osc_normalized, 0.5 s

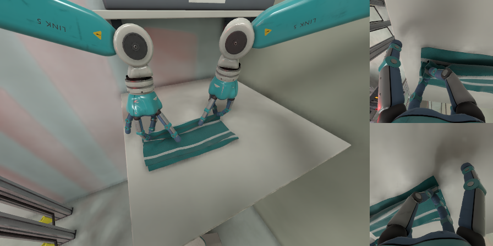R 489 -155 40, 8 0 -100, -80 -60 -7, 0, tips 0 -4 124, 75 0 122, 0 8 123, -83 0 119. L 407 65 36, -20 1 -98, 90 -39 -19, 0, tips 0 2 122, 75 0 122, 0 -8 122, -85 0 118. Base. Head -6 42. Camera 160 -9 297, 74 -8 -67, -10 -99 0

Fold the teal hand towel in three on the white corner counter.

[0.046, 0.013, -0.059, -0.011, 0.099, -0.005, 1.00, 0.000, 0.000, 0.000, 0.000, 0.000, 0.000, 0.000, 0.000, 0.000, 0.000, 0.000, 0.000, 0.043, 0.013, -0.046, -0.054, -0.026, 0.012, 1.00, 0.000, 0.000, 0.000, 0.000, 0.000, 0.000, 0.000, 0.000, 0.000, 0.000, 0.000, 0.000, 0.000, 0.000, 0.000, 0.000, 0.000]
